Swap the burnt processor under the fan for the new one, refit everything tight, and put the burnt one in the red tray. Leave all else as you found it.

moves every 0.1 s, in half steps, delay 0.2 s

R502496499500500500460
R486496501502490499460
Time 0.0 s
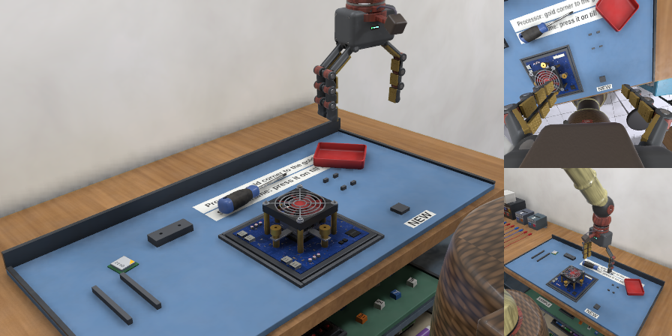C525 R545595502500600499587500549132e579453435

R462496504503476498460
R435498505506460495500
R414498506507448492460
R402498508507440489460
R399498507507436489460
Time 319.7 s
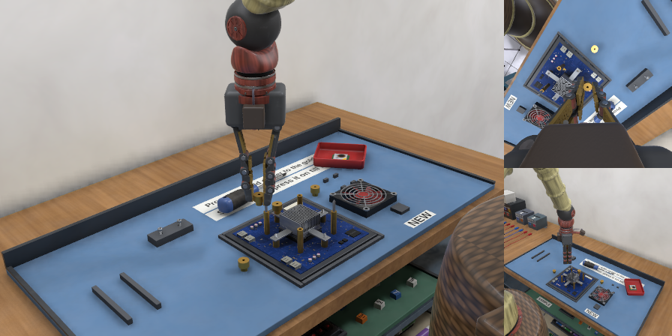C525 R500617473499600501400499499016e551465434

R515536491499428498500
R505544496500434500500
R503536498501458502500
R503520498501484502500
R504506499
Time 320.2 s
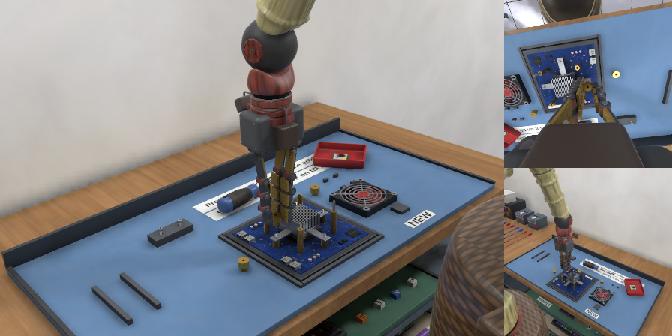C525 R505626469500600499421500438016e550467435

hold
hold
R502496499
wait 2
R502502499
R500506500
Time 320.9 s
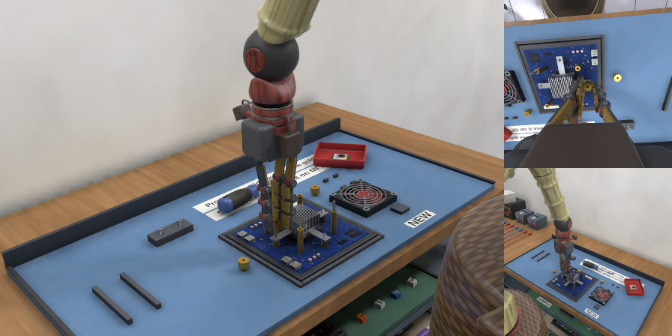C525 R505628469500600500423500436016e549469435

R501510502
R503510500
hold
hold
R503498498500546500500
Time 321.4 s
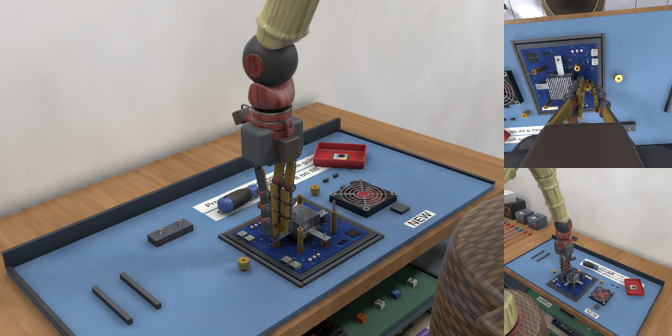C525 R505630469500600500423500436016e548471437

R503498498500592500500
R503498498500612500500
R503498498500614500500
R503498498498616501500
R503498498498616501500
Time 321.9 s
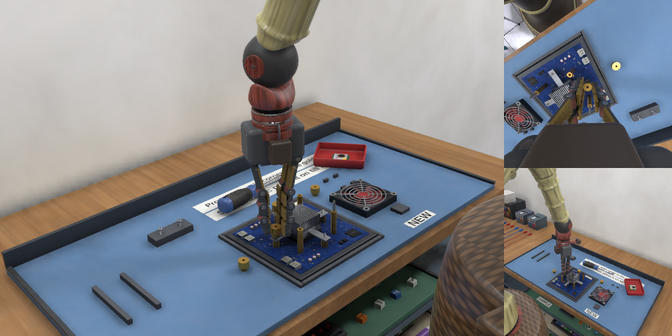C525 R505630469500600500401500483016e548471436

R503498498498616501500
R503498498498616501500
R503498498498616501500
R502498499498616501500
R502498499498614501500
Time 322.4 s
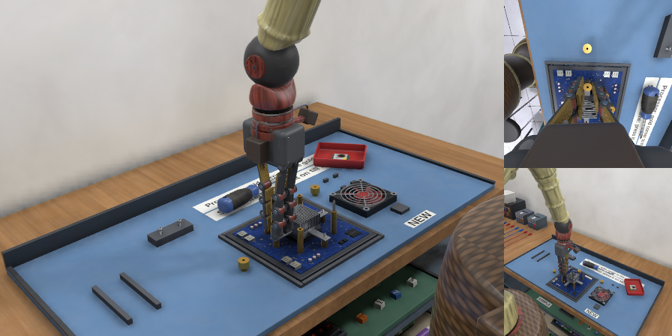C525 R505630470500600500436500577016e548471437

R502498499498614501500
R502498499498616501500
R502498499498614501500
R502498499498614501500
R502498499498614501500
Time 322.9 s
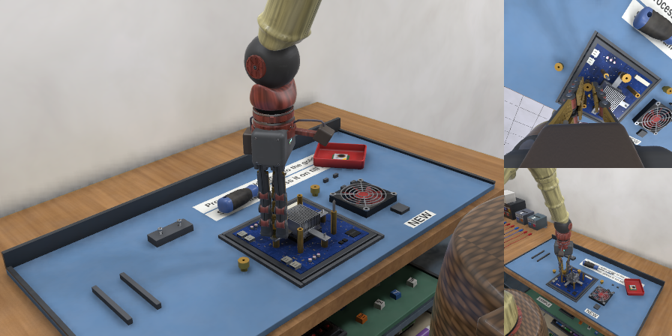C525 R505630469500600500535500594016e548470437

R502498499500614500500
R502498499501614502500
R502498499500616503500
R503498500500616503500
R503498500498614501500
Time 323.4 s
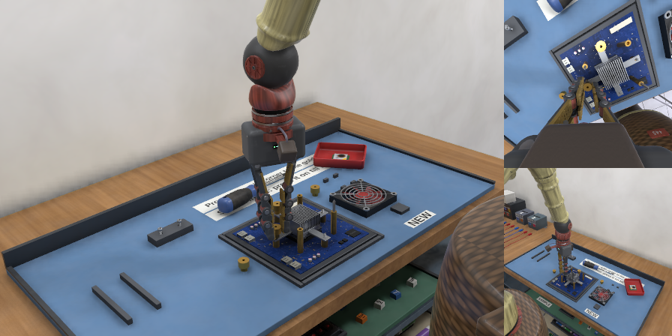C525 R505630469501600500598499518016e548470436

R503498500500614500500
R503498500500614500500
R503498500500614500500
R503498500500614500500
R503498500500614500510
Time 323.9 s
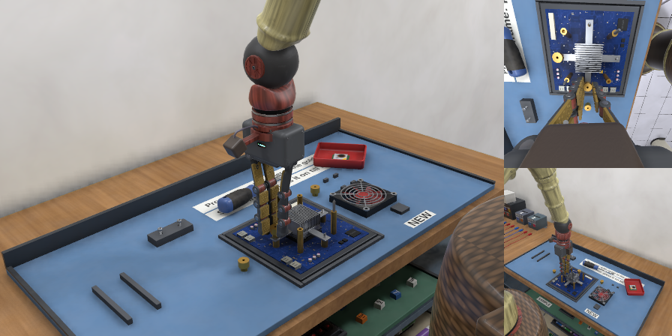C525 R505631469500600500564500423016e548471437

R503498500500614500507
R504498499500606500500
R504498499500568500500
R502498499500526500500
R502496499
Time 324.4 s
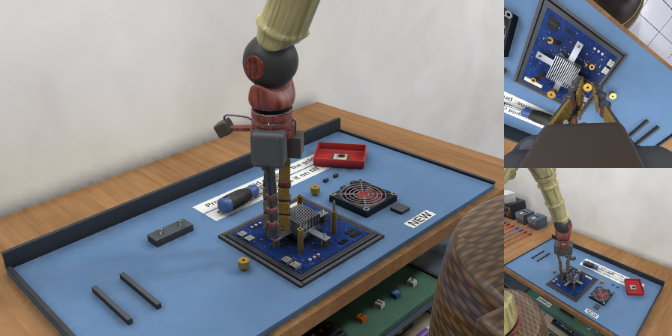C525 R505631469500600500468500405020e547471437

hold
hold
hold
R502498499501454502500
R502498499501408502500
R503496498500388500500
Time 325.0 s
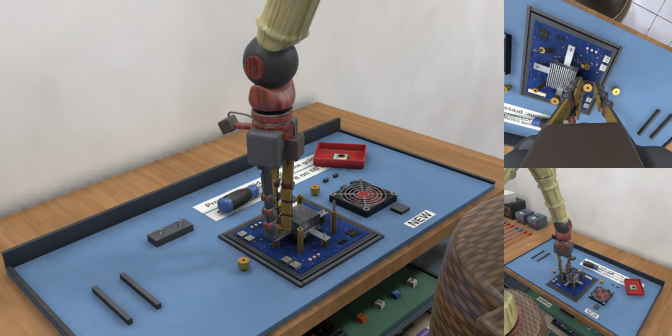C525 R505631469500600500458500409023e547471437

R504496499500386500500
R503496500500386500500
R503496500502386499500
R503496500502386499500
R504498499500386500500
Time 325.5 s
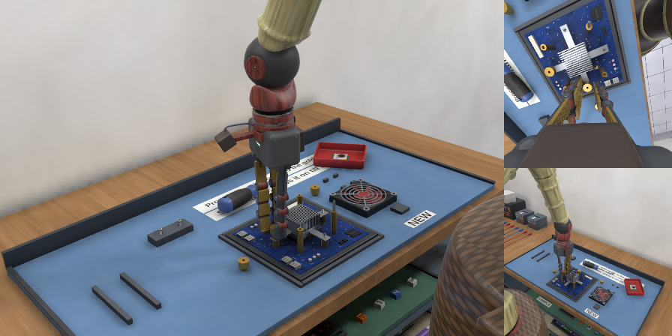C525 R505631469500600500549500413023e548471436

R504498499500386500500
R503496500500386500500
R500496500500384500500
R501496502500386500500
R503498500500386500500
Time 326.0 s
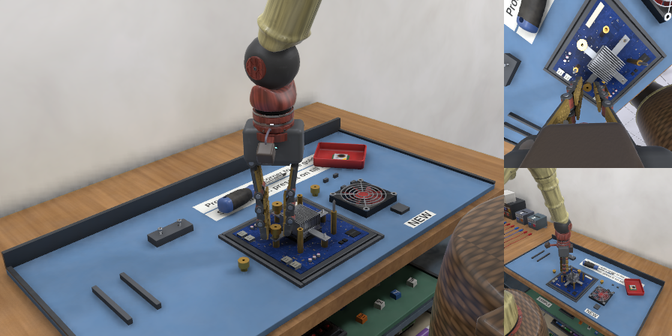C525 R505631469500600500600500498023e548471436

R503496500500386500500
R502496499501386502500
R502496499501386502500
R502498499502386499500
R502498499502386499500
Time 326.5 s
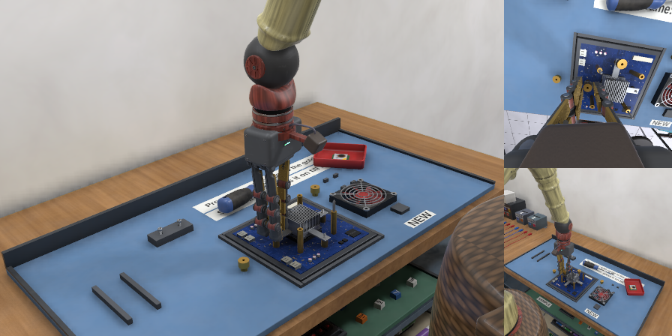C525 R505631469500600500552500586023e548471437

R502496499500386500500
R502496499500386500500
R503496500501386502500
R502498499501384502500
R502496499502386499500
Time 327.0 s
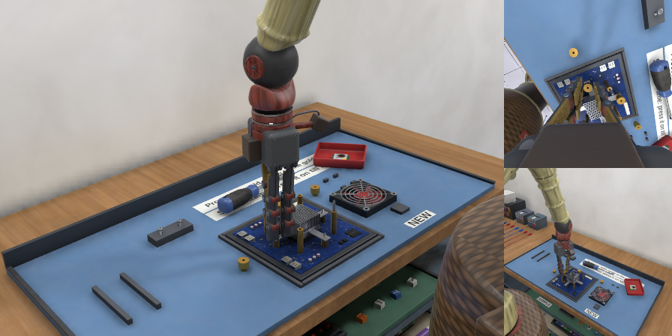C525 R505631469500600500452500588023e548471437

R502496499502386499500
R502496499500386500500
R503498498500386500485
R504496499501386502500
R504496499501394502500
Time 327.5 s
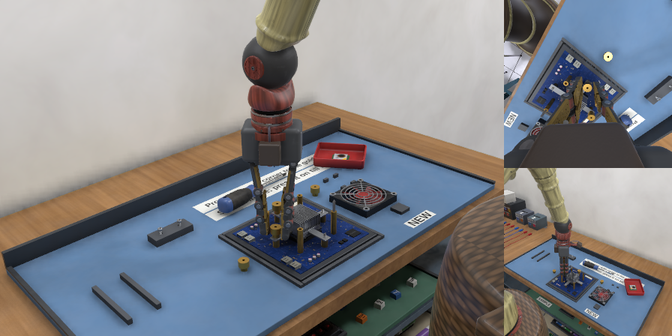C525 R505631469500600500400500502023e548471436

R503496500500432500500
R502498499500474500500
R503498500500496500500
hold
hold
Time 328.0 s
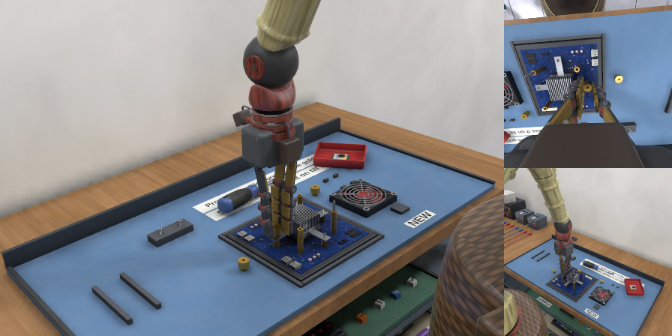C525 R505631469500600500424500436017e548471436

hold
R503498500500546500500
R503498500500592500500
R503498500500612500500
R503498500500614500500
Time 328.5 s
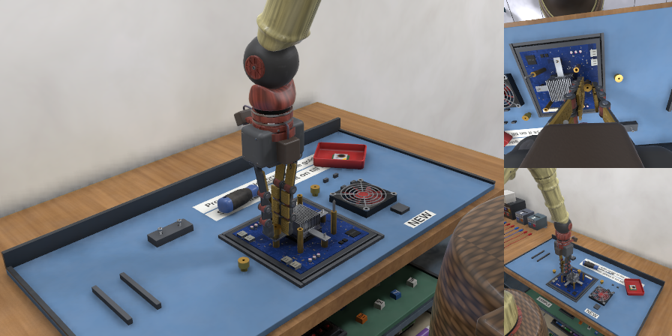C525 R505631469500600500416500445016e548471436

R503498500500616500500
R504498499498616501500
R504498499498614501500
R504498499498614501500
R504498499500614500500
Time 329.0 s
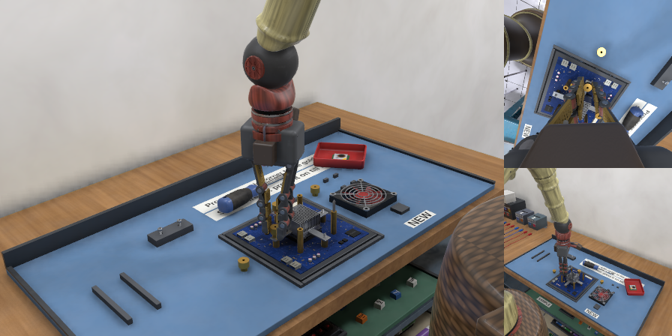C525 R505631469500600500411500545016e548471436

R503498498500614500500
R503498498498614501500
R503498498498614501500
R503498498498614501500
R502498499498614501500
